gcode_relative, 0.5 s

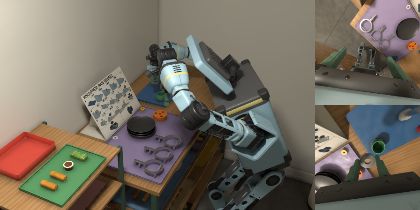R 433 -569 996, 0 1 -100, -73 -69 -1, 40. L 425 76 1266, 0 0 -100, 0 -100 0, 110. Base. Camera 573 1596 2193, -6 -84 -54, -100 7 0

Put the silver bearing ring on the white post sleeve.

T1 G91 G1 X-38.2 Y-110.3 Z-2.4 A0.1 B-0.5 C10.7 S0.7
